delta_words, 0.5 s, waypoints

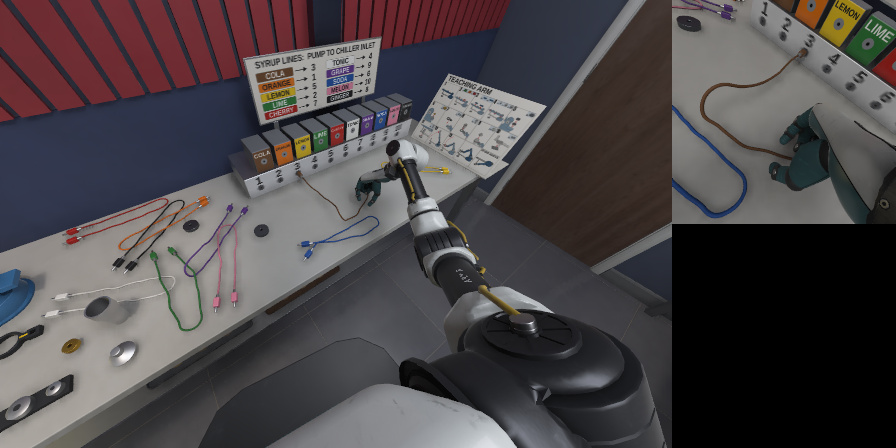R 111 566 590, -15 97 -21, -80 0 60, 16, tips 15 25 124, 16 69 125, 7 43 74, -10 41 66, -21 39 59. Base. Head -25 48. Camera 600, 1 76 64, 100 -1 0

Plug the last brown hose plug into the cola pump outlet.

R right 11 up 65 away 3 cw 1 open 1t500499500i500501500m500500500r500500500l500500500 B500500500
